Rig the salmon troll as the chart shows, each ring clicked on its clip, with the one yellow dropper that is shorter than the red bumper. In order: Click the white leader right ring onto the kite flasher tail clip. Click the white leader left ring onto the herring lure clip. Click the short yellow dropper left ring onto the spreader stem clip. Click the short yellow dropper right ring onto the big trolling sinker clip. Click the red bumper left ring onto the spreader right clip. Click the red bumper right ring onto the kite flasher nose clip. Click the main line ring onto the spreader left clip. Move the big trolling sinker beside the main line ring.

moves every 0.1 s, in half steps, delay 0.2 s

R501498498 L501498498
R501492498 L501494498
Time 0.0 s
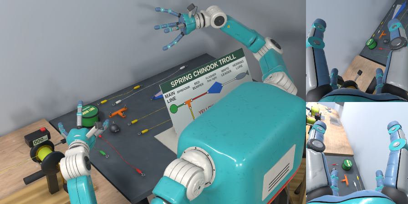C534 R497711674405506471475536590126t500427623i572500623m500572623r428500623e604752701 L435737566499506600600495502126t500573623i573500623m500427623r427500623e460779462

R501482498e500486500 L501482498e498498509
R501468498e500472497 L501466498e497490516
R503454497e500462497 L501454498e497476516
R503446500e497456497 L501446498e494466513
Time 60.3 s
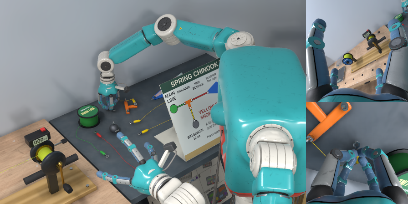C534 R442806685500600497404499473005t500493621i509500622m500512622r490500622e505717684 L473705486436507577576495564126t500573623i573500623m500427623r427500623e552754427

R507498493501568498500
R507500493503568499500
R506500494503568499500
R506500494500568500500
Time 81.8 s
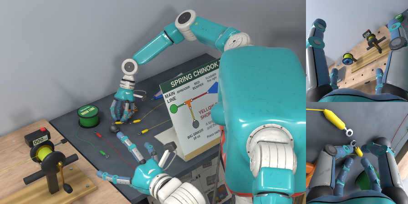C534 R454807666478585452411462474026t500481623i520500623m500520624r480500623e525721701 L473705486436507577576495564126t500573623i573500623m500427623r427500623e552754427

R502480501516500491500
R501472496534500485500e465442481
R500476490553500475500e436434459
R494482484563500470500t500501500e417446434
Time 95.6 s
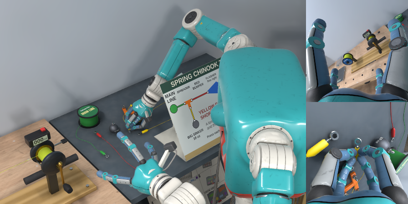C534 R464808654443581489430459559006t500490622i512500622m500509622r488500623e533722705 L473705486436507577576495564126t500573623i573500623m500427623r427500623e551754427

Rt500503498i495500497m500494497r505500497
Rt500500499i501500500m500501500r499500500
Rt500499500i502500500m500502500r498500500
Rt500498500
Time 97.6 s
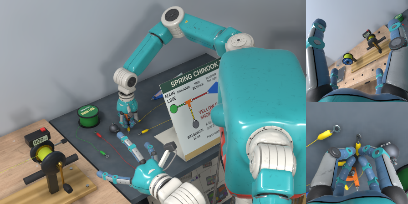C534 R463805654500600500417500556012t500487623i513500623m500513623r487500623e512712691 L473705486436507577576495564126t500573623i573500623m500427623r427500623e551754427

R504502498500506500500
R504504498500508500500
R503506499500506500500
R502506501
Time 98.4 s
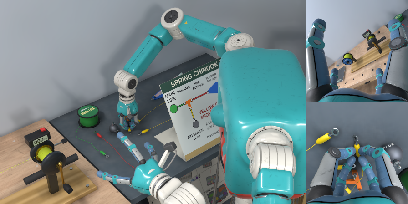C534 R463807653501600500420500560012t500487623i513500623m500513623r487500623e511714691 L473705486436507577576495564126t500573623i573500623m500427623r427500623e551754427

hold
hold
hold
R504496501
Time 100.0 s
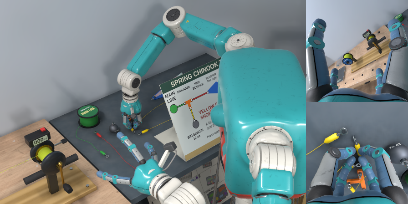C534 R467806654500600500420500560012t500487623i513500623m500513623r487500623e513713693 L473705486436507577576495564126t500573623i573500623m500427623r427500623e551754427

R513496506
R511496505
R506490502500488500500
R502486501500474500500t500496500i505500500m500505500r496500500
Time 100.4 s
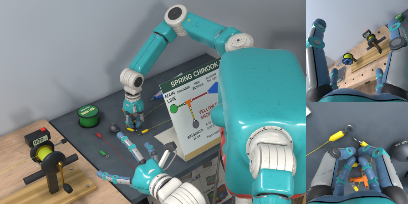C534 R469806655500600500420500560012t500487623i513500623m500513623r487500623e515712694 L473705486436507577576495564126t500573623i573500623m500427623r427500623e551754427

R497484498500456500500t500493500i507500500m500507500r493500500
R496486495500442500500r494500500e497492498
R493488493500444500500e493490493
R492490494500456500500
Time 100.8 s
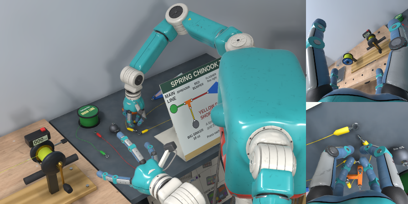C534 R469804655500600500408500539022t500482623i517500623m500517623r483500623e516711695 L473705486436507577576495564126t500573623i573500623m500427623r427500623e551754427

R495492497500474500500
hold
hold
hold
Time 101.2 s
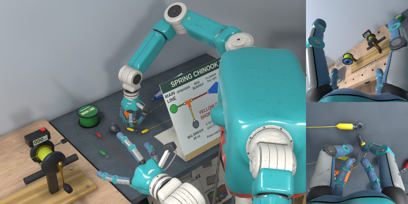C534 R467802654500600500401500512026t500480623i519500623m500519623r480500623e514710694 L473705486436507577576495564126t500573623i573500623m500427623r427500623e551754427

R494502494504494498500
R491504489506488494500
R492504487508484491500
R494502491511482491500
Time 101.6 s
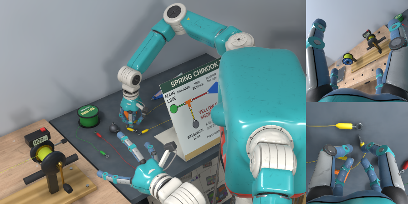C534 R467803653501600502400501509026t500480623i519500623m500519623r480500623e514710693 L473705486436507577576495564126t500573623i573500623m500427623r427500623e551754427

R494502494514478490500
R494502494514476490500
R496502495512476489500
R496500495512478489500
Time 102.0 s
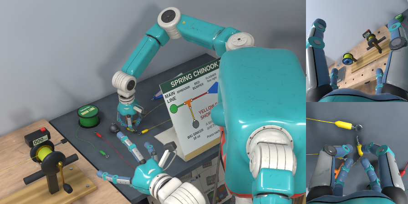C534 R465804652508599511400508495026t500480623i520500623m500519623r480500623e508712687 L473705486436507577576495564126t500573623i573500623m500427623r427500623e551754427

R498500496511480491500
R498502496510482492500
R499504497509484494500
R499508497506488494500
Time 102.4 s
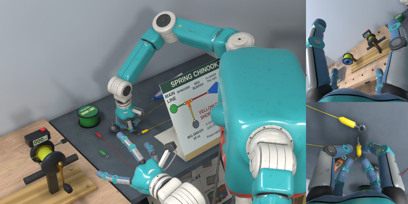C534 R464805651513597521403517480026t500480623i520500623m500519623r480500623e503713682 L473705486436507577576495564126t500573623i573500623m500427623r427500623e551754427

R500512500505494496500
R501516503
R502514504
R502510504
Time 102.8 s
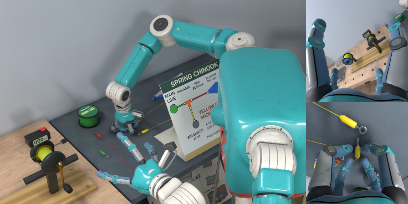C534 R464807651514595527406521474026t500480623i520500623m500519623r480500623e501715678 L473705486436507577576495564126t500573623i573500623m500427623r427500623e551754427

Rm500502501
Ri502500501
Ri503500502m500503502
hold
Rt500504500i500500502m500500502r504500500
Rt500505500i498500501m500498501r505500500
Rt500505500i497500501m500497501r505500500
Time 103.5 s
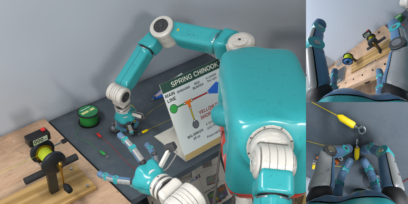C534 R464808651514596526406521474024t500480623i518500622m500518622r480500623e500716678 L473705486436506577576495564126t500573623i573500623m500427623r427500623e551754427

R507508504t500505500i497500501m500497501r505500500
Rt500505500i498500501m500497501r505500500
Rt500500499i502500501m500497501r506500500
Rt500499499m500497501r501500499
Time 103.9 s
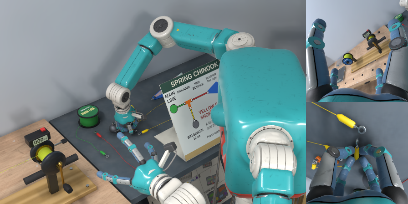C534 R464808651514596526406520474014t500486623i513500622m500513622r485500623e501716678 L473705486436506577576495564126t500573623i573500623m500427623r427500623e551754427

Rt500507497i494500497m500495497r509500495
Ri493500497m500494496r511500494
Rr510500495
Rm500493497
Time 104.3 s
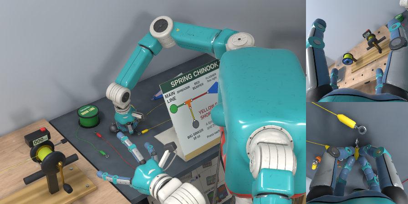C534 R464808651514595526406521474010t500487623i513500622m500511622r487500624e501716678 L473705486436506577576495564126t500573623i573500623m500427623r427500623e551754427

Rt500507497i492500497m500492496r511500495
Rt500508496i491500496m500490495r512500494
R505504503499500502500i489501495m500489494r513501493
R505498503493500514500t500509495i488501494m500488493r514501493e516488523
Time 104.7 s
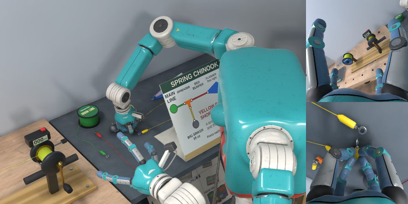C534 R464808651514595527406521474009t500489623i512500622m500511622r488500623e501716678 L473705486436506577576495564126t500573623i573500623m500427623r427500623e551754427

R506490506487502530500t500510495i487501493m500486492r515501492
R507488507480514547500t500511494i485501492m500485491r516501491
R507490504474528557500i484501491m500484491r517501491
R507492504469536556500t500512493i483501490m500483489r518501490
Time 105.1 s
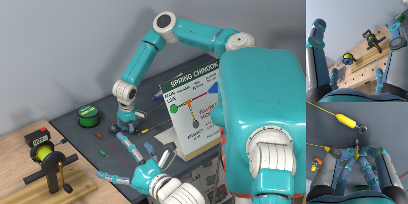C534 R464807652499598520403505475008t500489622i512500622m500511622r489500623e504714683 L473705486436507577576495564126t500573623i573500623m500427623r427500623e551754427

R505494503464540553500t500513493i482502489m500481488r518502489
R504496505460544548500t500513492i481502488m500480487r519502488
R504498505458546544500t500514492i479502487m500479486r521502487
R504500505455546537500t500515491i478502486m500478485r522502486
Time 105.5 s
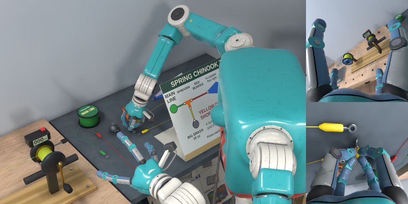C534 R464806652463593502407463506008t500490622i512500622m500511622r489500623e518714697 L473705486436507577576495564126t500573623i573500623m500427623r427500623e551754427

R502502504454546532500i477502485m500477484r523502485
R501504503462540518500t500516490i476502483m501476483r524502484
R501504503472532505500i475503482m501475482r525503483
R499502502484518502500i476503482m501475482r524503483e503506499
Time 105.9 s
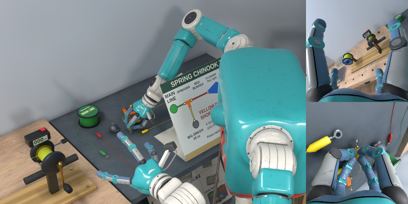C534 R464807653440580491428451549008t500490622i511500622m500511622r489500623e532722705 L473705486436507577576495564126t500573623i573500623m500427623r427500623e551754427

Ri476503482m501475482r524503484
Ri476503482m501475482r524503484
Ri475503482m501475482r524504484
Rt500514492i479504486m501480487r521504487
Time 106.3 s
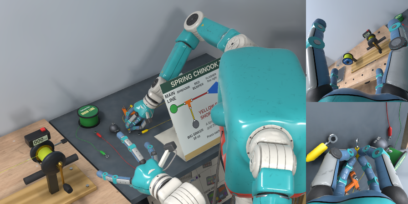C534 R464807653438578490435456561007t500490622i511500622m500511622r489500623e535724705 L473705486436507577576495564126t500573623i573500623m500427623r427500623e551754427

R503500499t500510495i484504490m501485491r516504491
R503502499t500506497i489503494m501490495r510503495
R500502500t500502499i496501498m500496498r504501498
Rt500499500i501500500m500501500r499500500
Rt500498500i502500500m500502500r498500500
hold
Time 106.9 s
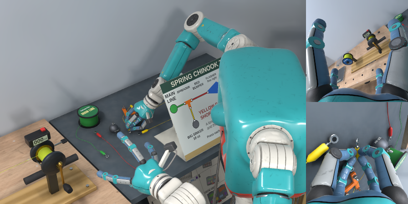C534 R464808653438578490435456561008t500490622i512500622m500511622r489500623e535725705 L473705486436506577576495564126t500573623i573500623m500427623r427500623e551754427

Ri500500499m500501500
R502498501501502498500i499500500
R502490501502502489500t500498501r497500501
R501482498504500476500t500494501i503500500m500503500r493500501
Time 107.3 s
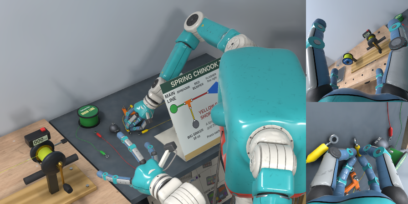C534 R464808653438578490434456561010t500490621i514500622m500513622r489500622e535725705 L473705486436507577576495564126t500573623i573500623m500427623r427500623e551754427

R497480498507500461500t500492501i506500501m500506501r492500501
R494482498508500450500
R491484499509500441500i504500501e437468465
R488484497510502435500m500502500e430496453
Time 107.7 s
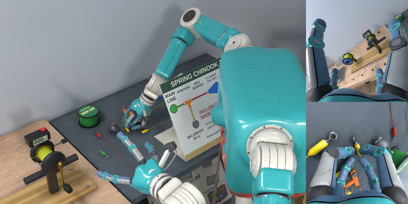C534 R464806653452587493428465560018t500484623i515500622m500515623r483500623e529719703 L473705486436506577576495564126t500573623i573500623m500427623r427500623e551754427

R486484493509502433500
R485482490506500441500i501500500m500501500
R487484491505500457500
R492490494503500478500
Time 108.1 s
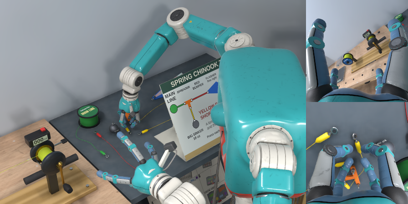C534 R462803653495600500420496559025t500481623i519500623m500519623r480500623e515716694 L473705486436507577576495564126t500573623i573500623m500427623r427500623e551754427

hold
hold
hold
R497504501502498494500
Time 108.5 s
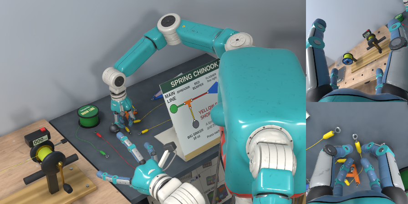C534 R461801652516599502420511559025t500481623i520500623m500519623r480500623e508718687 L473705486436507577576495564126t500573623i573500623m500427623r427500623e551754427

R493510500502494487500
R494510498502492482500
R498508499503492481500
R501512498504494483500
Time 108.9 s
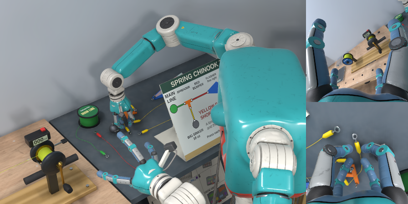C534 R460802652520598503420514558025t500481623i520500623m500519623r480500623e506719684 L473705486436507577576495564126t500573623i573500623m500427623r427500623e551754427

R503516499502496489500
R506518502502498494500
R508516503
R506514502
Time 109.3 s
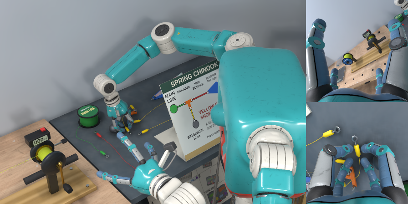C534 R460806652531595507419523554025t500481623i520500623m500519623r480500623e502723678 L473705486436507577576495564126t500573623i573500623m500427623r427500623e551754427

R504510501
R506510502m500502501
Ri502500501
Ri503500502m500503502
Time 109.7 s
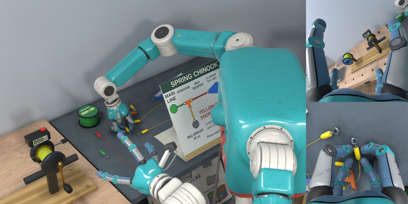C534 R460808652532595507419523554024t500481623i518500622m500518622r480500623e501725678 L473705486436506577576495564126t500573623i573500623m500427623r427500623e551754427

Rm500504502
Ri504500502
R504504501m500505502
R506502499i505500503
R507504497m500506503
R506508499
Rt500504500i499500502m500500502r505500500
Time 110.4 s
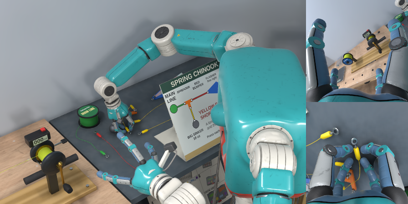C534 R460808652532595507419523554024t500481623i518500622m500518622r480500623e501725678 L473705486436507577576495564126t500573623i573500623m500427623r427500623e551754427

Ri497500501m500497501r506500500
R506510499t500505500i496500500m500496500
Rt500505500i495500500m500496500r506500499
Rt500499500m500502501r506500500
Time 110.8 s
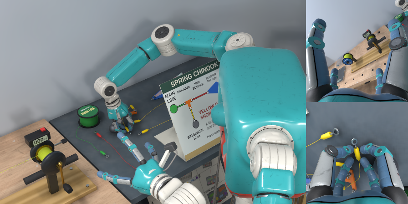C534 R460808651531595507419523554020t500483623i516500623m500517623r483500624e501725678 L473705486436506577576495564126t500573623i573500623m500427623r427500623e551754427

Rt500499500i497500501r505500500
Ri496500501
Ri498500500m500502501r500500499
Rt500507497i494500496m500493497r511500494
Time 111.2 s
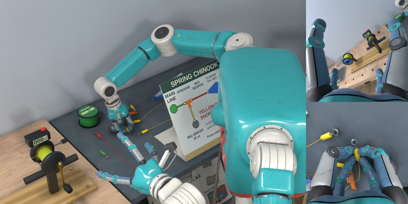C534 R461808651531595507419523554017t500484623i511500623m500515622r488500624e501725678 L473705486436506577576495564126t500573623i573500623m500427623r427500623e551754427

hold
hold
Ri492500496m500493497
Rt500506497i491500495m500492496r511500494
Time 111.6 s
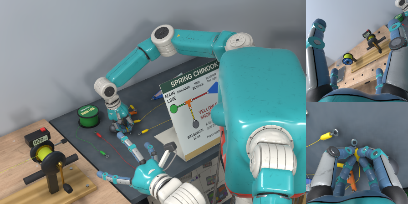C534 R461808651532595507419523554015t500486623i509500622m500514621r490500623e501725678 L473705486436507577576495564126t500573623i573500623m500427623r427500623e551754427

Rt500507497i489500495m500490496r513500494
Rt500508496i488500493m500489495r514500493
R504504501i487500492m500488494r515500492
R504492501t500509496i485500491m500486493r516500491
R504478501501502503500t500509495i484500490m500485492r517501490
R502462501504510515500t500510494r519500488
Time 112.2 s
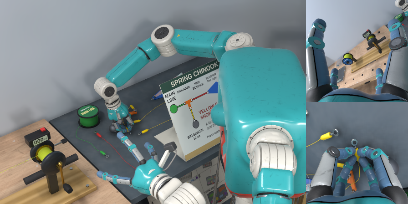C534 R461808651532595507419523554014t500487622i509500622m500514622r490500623e501725678 L473705486436506577576495564126t500573623i573500623m500427623r427500623e551754427

R501458503507520529500t500510494i482500488m500483490r520500487e524454540
R496458507506532538500t500511494i481500488m500482490r521500487e534452547
R491458510504540544500t500512493i480500486m500481488r522500485e537456545
R481462514505546547500t500513493i479500486m500480488r523500485e540464541
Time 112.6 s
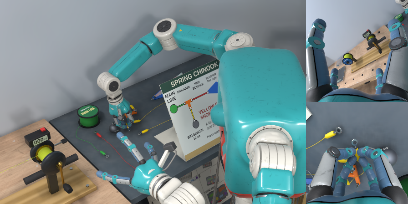C534 R461802652522597508421513561012t500488622i510500622m500514622r490500623e504719683 L473705486436507577576495564126t500573623i573500623m500427623r427500623e551755427

R479470517505546547500t500514492i478500485m500479487r524500484
R478476519504540544500t500514491i477500483m500478485r525500482
R477478516502534540500t500515490i476500482m500477484r526500481
R484492513499526533500
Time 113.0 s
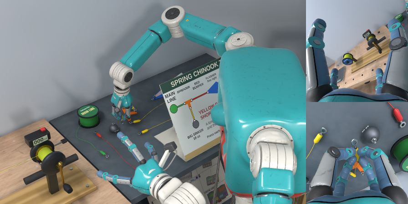C534 R456795655491599510445487582012t500488622i510500622m500514622r490500623e512711691 L473705486436507577576495564126t500573623i573500623m500427623r427500623e551754427

R489500509499518526500
R493502507500510514500
hold
R500498500
